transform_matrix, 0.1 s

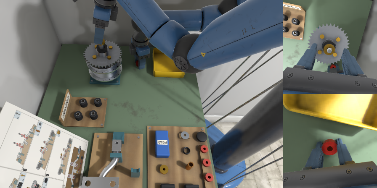R 464 -81 13, 0 -1 -100, -67 74 -1, 34. L 587 21 217, 23 8 -97, 33 -95 0, 61. Base. Camera 273 512 676, 16 -54 -83, -94 -33 4
right matrix: -0.743 -0.669 -0.001 0.464 -0.669 0.743 -0.009 -0.081 0.007 -0.006 -1.000 0.013; gripper: 0.034
left matrix: 0.916 0.326 0.232 0.587 0.316 -0.945 0.083 0.021 0.246 -0.003 -0.969 0.217; gripper: 0.061
base: 0.000 0.000 0.000

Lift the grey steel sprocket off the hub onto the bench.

right gripper: 0.030
left matrix: 0.916 0.327 0.232 0.586 0.316 -0.945 0.083 0.021 0.246 -0.002 -0.969 0.191; gripper: 0.059
